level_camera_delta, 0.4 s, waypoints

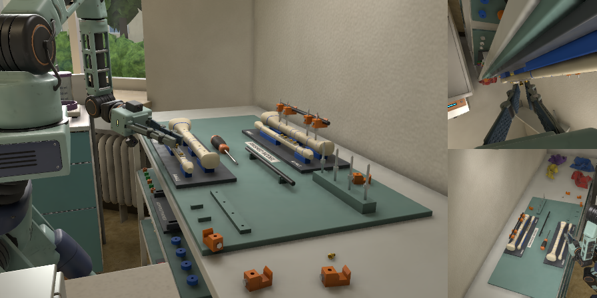R -131 278 988, 79 21 -57, 59 0 81, 16. Base. Camera 357, 0 29 96, 100 0 0

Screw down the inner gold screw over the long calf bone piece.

R502472498502496519508 B500500500
